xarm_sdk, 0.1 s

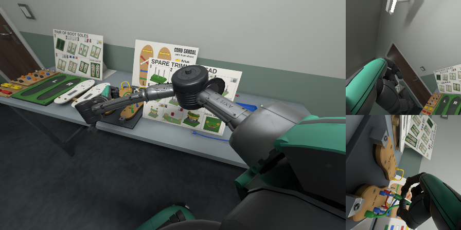R 646 -90 98, 30 -85 -44, 95 30 8, 0, tips 18 37 106, 22 52 108, 6 45 62, -10 43 56, -22 42 51. L 476 232 586, 76 0 -66, -66 0 -76, 15, tips 17 -25 107, 17 -68 108, 7 -43 75, -10 -40 66, -21 -39 60. Base. Head -30 38. Camera 126 -43 456, 60 -40 -70, -50 -86 6
right.set_servo_cartesian([645.7, -90.0, 98.5, 169.9, 63.6, 98.3])
right.set_gripper_position(0)
right.move_thumb(18.4, 36.9, 105.8)
right.move_index(22.1, 52.4, 107.9)
right.move_middle(6.4, 45.3, 62.3)
right.move_ring(-10.4, 43.2, 56.0)
right.move_little(-22.1, 41.5, 50.6)
left.set_servo_cartesian([475.8, 231.6, 585.6, -131.0, 0.1, -89.9])
left.set_gripper_position(135)
left.move_thumb(17.1, -25.5, 106.6)
left.move_index(17.2, -68.1, 107.7)
left.move_middle(6.5, -43.3, 74.5)
left.move_ring(-9.9, -40.1, 66.1)
left.move_little(-21.4, -39.5, 59.5)
base.move(0.0, 0.0, 0.0)
head.move(-30.4, 38.3)

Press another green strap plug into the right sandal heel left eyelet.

right.set_servo_cartesian([646.7, -91.6, 78.9, 172.5, 64.1, 101.3])
right.move_thumb(18.8, 45.4, 101.3)
right.move_index(21.1, 45.1, 103.1)
right.move_middle(6.4, 45.3, 62.2)
right.move_ring(-10.7, 42.7, 55.8)
right.move_little(-21.8, 41.5, 50.5)
left.set_gripper_position(136)
left.move_thumb(16.8, -25.3, 106.6)
left.move_index(16.7, -68.1, 107.6)
left.move_middle(6.5, -43.3, 74.6)
left.move_ring(-10.0, -40.3, 65.6)
left.move_little(-21.2, -39.5, 59.6)
base.move(-0.1, 0.1, 0.0)
